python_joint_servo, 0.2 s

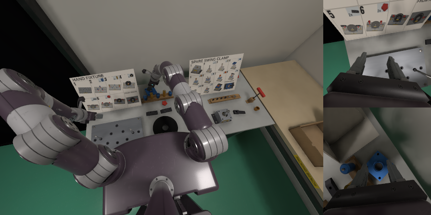R joints -8 90 -12 58 32 36 97, 627 -40 71, 16 34 -93, 91 -41 0, 54. L joints 35 29 33 109 102 19 24, 397 338 165, 36 -14 -92, -35 -94 0, 60. Torso joints 889. Base. Camera 6 -11 885, 45 -9 -89, -20 -98 0
right.servo_j([-0.136, 1.575, -0.210, 1.009, 0.566, 0.628, 1.693])
right.gripper.move(0.054)
left.servo_j([0.613, 0.508, 0.578, 1.895, 1.772, 0.330, 0.425])
left.gripper.move(0.060)
torso.move(0.889)
base.move(0.000, 0.000, 0.000)

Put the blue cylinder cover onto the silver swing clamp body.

right.servo_j([-0.136, 1.595, -0.210, 0.987, 0.564, 0.630, 1.696])
